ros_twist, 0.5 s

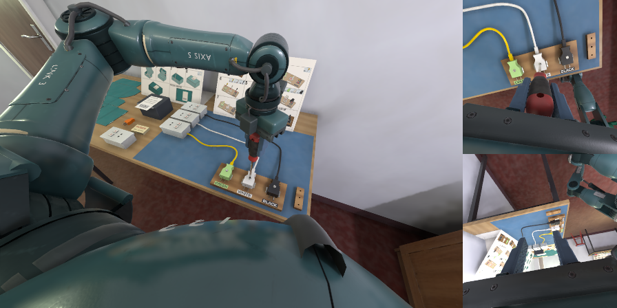R 456 -359 246, 1 66 -75, -100 0 -1, 44. L 388 83 188, 2 0 -100, -46 -89 -1, 33. Base. Head 23 49. Camera 101 30 483, 61 26 -75, 39 -92 0

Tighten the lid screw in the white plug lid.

right_twist: {linear: {x: 0.000, y: 0.000, z: 0.000}, angular: {x: 0.00, y: 0.00, z: 0.00}}
right_gripper: {position: 0.045}
left_twist: {linear: {x: 0.001, y: -0.001, z: 0.012}, angular: {x: 0.00, y: 0.02, z: 0.25}}
left_gripper: {position: 0.000}
cmd_vel: {linear: {x: 0.000, y: 0.000}, angular: {z: 0.000}}
head: {pan: 0.00, tilt: 0.00}
